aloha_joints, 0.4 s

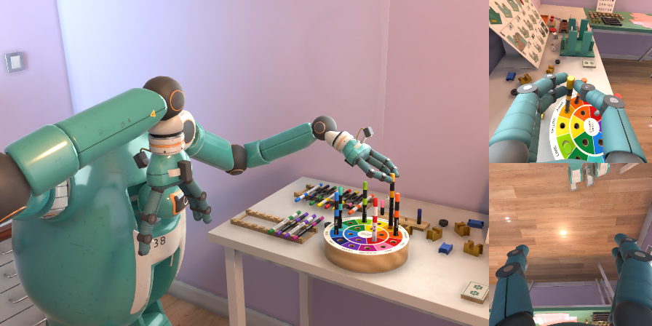R joints 107 77 -60 128 122 -99 0, 303 -189 334, 0 0 -100, 18 98 -1, 126, tips 0 -75 146, 12 74 147, -12 74 147. L joints 8 56 26 100 76 -55 73, 522 512 206, 86 -20 -46, -22 -98 3, 6, tips 0 12 146, 12 -11 147, -12 -11 146. Torso joints 478. Base. Camera 829 -924 764, -44 84 -33, 89 45 -5
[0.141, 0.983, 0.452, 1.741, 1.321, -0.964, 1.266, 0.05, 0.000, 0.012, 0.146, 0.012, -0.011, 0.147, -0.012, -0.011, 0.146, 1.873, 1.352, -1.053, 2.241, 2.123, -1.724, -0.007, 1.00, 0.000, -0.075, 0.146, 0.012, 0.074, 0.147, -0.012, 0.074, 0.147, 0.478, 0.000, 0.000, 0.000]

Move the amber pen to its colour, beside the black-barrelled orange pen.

[0.134, 0.957, 0.439, 1.729, 1.316, -0.944, 1.235, 0.00, 0.000, 0.006, 0.143, 0.012, -0.007, 0.146, -0.012, -0.008, 0.145, 1.873, 1.352, -1.053, 2.241, 2.123, -1.724, -0.007, 1.00, 0.000, -0.075, 0.146, 0.012, 0.074, 0.147, -0.012, 0.074, 0.147, 0.478, 0.000, 0.000, 0.000]
